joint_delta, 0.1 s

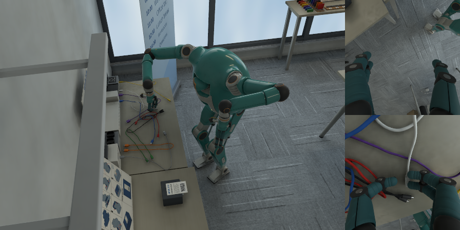R joints 61 71 -56 118 76 -81 -156, 396 -255 761, -6 4 -100, -82 -58 3, 19, tips 0 -19 129, 12 17 131, -12 17 130. L joints 83 122 -60 126 -68 82 -122, 331 422 995, 1 1 -100, -86 -51 -1, 126, tips 0 75 145, 12 -74 147, -12 -74 147. Torso joints 430. Base. Camera 1191 1276 2312, -39 -62 -69, -82 57 -5

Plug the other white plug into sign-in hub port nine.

R496504500505499502501501t500500500i500500499m500501501 B500500500
